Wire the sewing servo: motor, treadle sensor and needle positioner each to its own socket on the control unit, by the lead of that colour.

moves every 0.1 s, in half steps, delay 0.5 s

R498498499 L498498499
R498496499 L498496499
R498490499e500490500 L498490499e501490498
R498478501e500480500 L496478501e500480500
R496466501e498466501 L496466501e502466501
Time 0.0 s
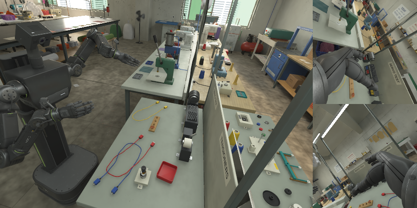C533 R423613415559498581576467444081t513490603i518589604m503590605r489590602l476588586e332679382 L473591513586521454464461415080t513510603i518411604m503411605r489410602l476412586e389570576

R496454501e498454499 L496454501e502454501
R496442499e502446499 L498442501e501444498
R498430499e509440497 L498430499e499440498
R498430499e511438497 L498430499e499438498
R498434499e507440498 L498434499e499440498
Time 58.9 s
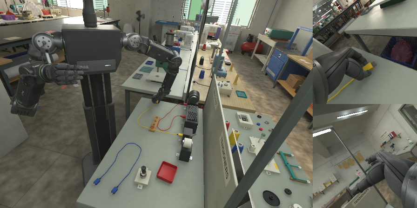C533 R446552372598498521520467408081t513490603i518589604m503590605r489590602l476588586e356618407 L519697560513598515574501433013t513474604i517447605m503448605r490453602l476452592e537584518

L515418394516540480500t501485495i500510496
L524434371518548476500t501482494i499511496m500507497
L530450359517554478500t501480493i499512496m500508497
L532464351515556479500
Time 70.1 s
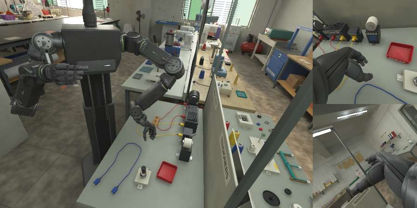C533 R446552371598498521520467408081t513490603i518589604m503590605r489590602l476588586e356618408 L502668412497594465413481455032t512483605i517438606m504439606r489438602l477437592e530572445

L428516386507570483500e423526464
L432518386507570483500e434540478
L439518390507568483500e443548489
L450518402506560487500e449548495
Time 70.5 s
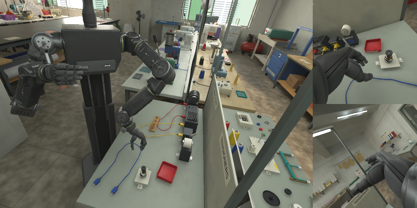C533 R446552371598498521520467408081t513490603i518589604m503590605r489590602l476588586e356619408 L487669394491595469401488490032t512483605i517438606m504439606r489438602l477437592e515573431

L463514420505550489500e459540498
L478510449504532493500e473528500
Le487518502
L498502493
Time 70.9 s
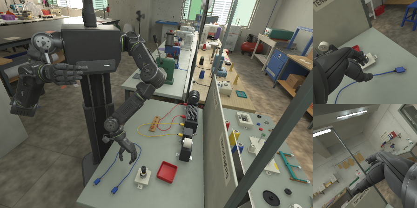C533 R445552371598498521520467408081t513490603i518589604m503590605r489590602l476588586e356618408 L476672376489597477404496527032t512483605i517438606m504439606r489438602l477437592e503577425

hold
hold
hold
hold
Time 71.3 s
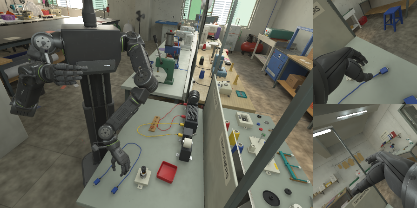C533 R445552371598498521520467408081t513490603i518589604m503590605r489590602l476588586e356618408 L469675364490598483414500550032t512483605i517438606m504439606r489438602l477437592e496583424

hold
L503500503
L505500504
hold
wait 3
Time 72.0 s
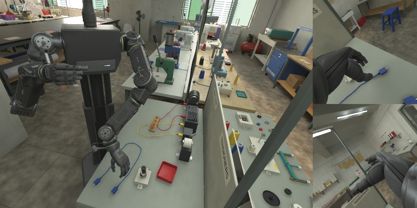C533 R445552371598498521520467408081t513490603i518589604m503590605r489590602l476588586e355618408 L469675363490598483414500552032t512483605i517438606m504439606r489438602l477437592e495584424

R501502502 L501502504
R501514502e501514498 L501514504e500516500
R501530504e501530498 L501530502e500532500
R501542504e501544496 L501542502e500544500
R501542502e501544496 L501540502e500544500
R501528502e501530496 L499528502
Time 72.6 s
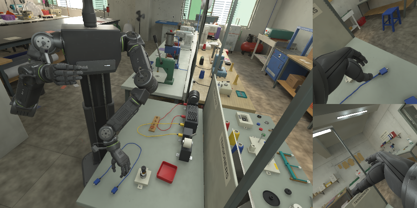C533 R445552371598498521520467408081t513490603i518589604m503590605r489590602l476588586e355618408 L470675364490598483414500552032t512483605i517438606m504439606r489438602l477437592e495584424

L499512502
hold
hold
hold
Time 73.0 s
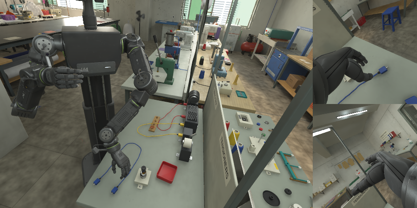C533 R445556371598498521520467408081t513490603i518589604m503590605r489590602l476588586e355622408 L470679364490598483414500552032t512483605i517438606m504439606r489438602l477437592e495588425

L501500502
hold
L501502502
L495516494
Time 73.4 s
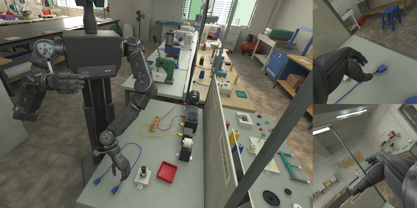C533 R446560371598498521520467408081t513490603i518589604m503590605r489590602l476588586e355626407 L470682364490598483414500552032t512483605i517438606m504439606r489438602l477437592e496592424

L490534484498498501500e467538507
L485550475e449564516
L484560470t500497500i500503500m500503500r500502500l500502500e436580525
L485562473498498499500t500494500i500506500m500506500r500505500l500505500e425580528
L490558478i500506500m500506500e421570526
L493542488498498499500t500494500i500506500m500506500r500505500l500505500e437548521
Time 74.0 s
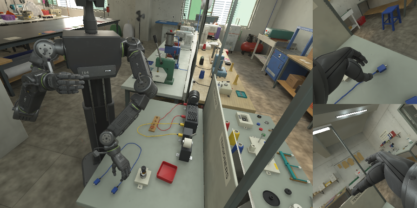C533 R446560371598498521520467408081t513490603i518589604m503590605r489590602l476588586e355626408 L470683363490598483414500552032t512483605i517438606m504439606r489438602l477437592e495592425

Lt500495500i500506500m500506500r500505500l500505500
Lt500495500i500506500m500506500r500505500l500505500
Lt500499499i500502499m500502499r500506500l500505500
Lt501491497i500504498m500502498r500507500l500507500
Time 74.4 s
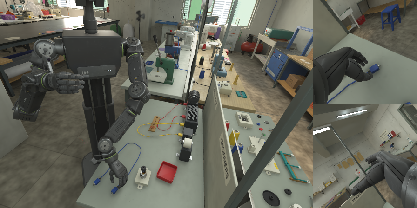C533 R446560371598498521520467408081t513490603i518589604m503590605r489590602l476588586e355626408 L467692359489598482414500551027t512481605i517441606m504441606r489440602l477439592e486603427

Lt502482494i500508497m500504498
Lt502478492i500511496m500506497l500503500
Lm500506498
hold
